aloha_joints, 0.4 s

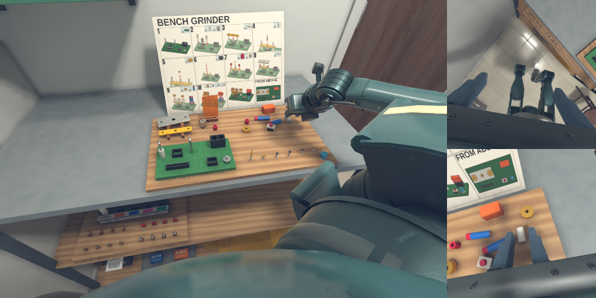R joints 104 114 -114 120 -129 55 -129, 357 -568 54, 54 -33 -78, -54 -84 -2, 24. L joints 147 40 -114 101 133 -98 55, 376 179 340, 0 0 -100, 0 -100 0, 110. Torso joints 333. Base. Head -40 46. Camera 91 -52 442, 53 -45 -72, -65 -76 0
[2.559, 0.692, -1.987, 1.759, 2.330, -1.710, 0.959, 1.00, 1.812, 1.983, -1.982, 2.088, -2.253, 0.959, -2.246, 0.22, 0.333, 0.000, 0.000, 0.000, -0.702, 0.800]

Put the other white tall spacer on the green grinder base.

[2.559, 0.692, -1.987, 1.759, 2.330, -1.710, 0.960, 1.00, 1.808, 1.983, -1.992, 2.089, -2.271, 0.950, -2.236, 0.22, 0.333, 0.000, 0.000, 0.001, -0.702, 0.800]
